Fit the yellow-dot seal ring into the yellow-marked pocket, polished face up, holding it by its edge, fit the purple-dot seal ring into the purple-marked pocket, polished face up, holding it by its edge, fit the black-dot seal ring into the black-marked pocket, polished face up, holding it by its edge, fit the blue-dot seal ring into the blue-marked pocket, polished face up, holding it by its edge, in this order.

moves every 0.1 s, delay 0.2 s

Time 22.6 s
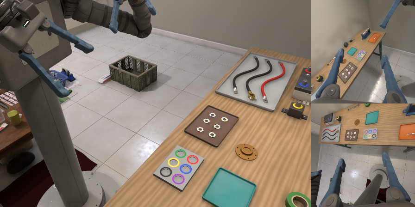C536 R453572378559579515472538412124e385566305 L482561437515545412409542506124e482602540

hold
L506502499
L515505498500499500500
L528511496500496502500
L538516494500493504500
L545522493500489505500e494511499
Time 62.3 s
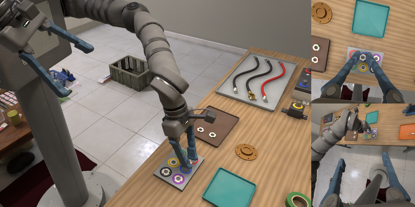C536 R453572378559580515472537412124e386566305 L523645367523596485443500418020e481565454

hold
L501502500
hold
hold
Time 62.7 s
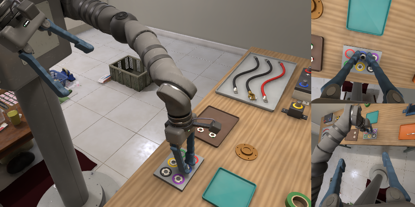C536 R453572378559579515472538412124e386566305 L522648365515598489443500418020e474569445

L502502501
L502504501
L502505501
L501504500500500500505
hold
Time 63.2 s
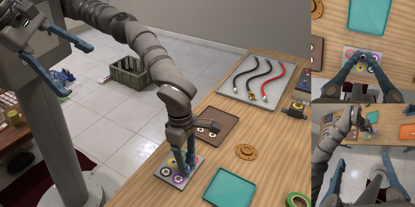C536 R453572378559579515472538412124e385566305 L523648365516598489443500418020e474570445

hold
hold
hold
hold
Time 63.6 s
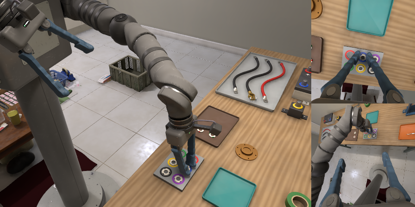C536 R453572378559579515472538412124e385566305 L523649365516598489443500418020e474570445

hold
hold
L499487501500501499500
L499475502498501498500
L498465504495503495500
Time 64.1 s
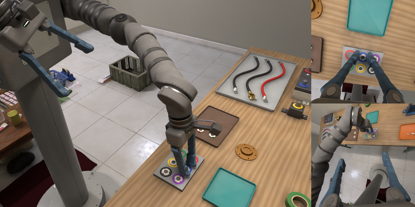C536 R453572378559579515472538412124e385566305 L523649365516598489443500418026e474570445

L496464506492505492540
L494467508490508489540
L492471509488509487540
L491477509487509487540
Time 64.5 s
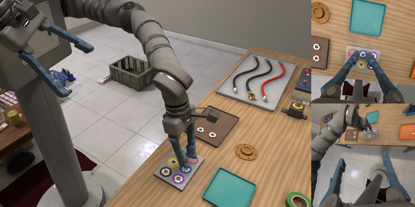C536 R453572378559579515472538412124e385566305 L522640366521596484441499419026e482562455

L490480510487509486540
L489482510487509486540
L488483512487510486540
L488484512488509488540
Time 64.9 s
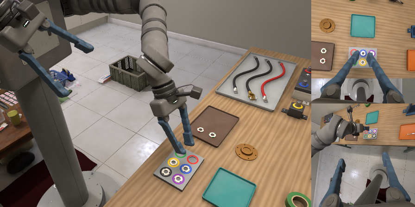C536 R453572378559579515472538412124e385566305 L520630369534588467433499426026e491554472

L488485513489508489540
L489486512492506492540
L489487512494504494536
L493491508
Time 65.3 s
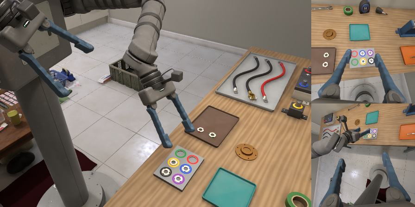C536 R453572378559579515472538412124e385566305 L516624374543576451425500434088e495551486

L496495504
hold
hold
hold
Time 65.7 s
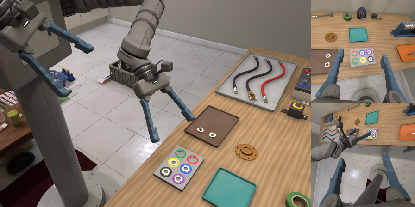C536 R453572378559579515472538412124e385566305 L513621377545570445423500437124e496550492

hold
hold
hold
hold
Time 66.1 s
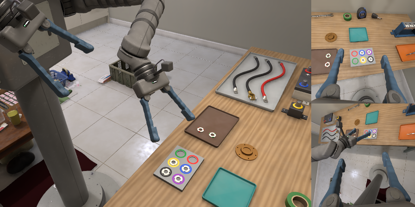C536 R453572378559579515472538412124e385566305 L513621377545571445423500437124e496550492

hold
hold
hold
hold
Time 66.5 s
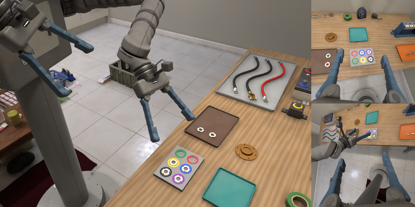C536 R453572378559579515472538412124e385566305 L513621377545571445423500437124e496550492

done
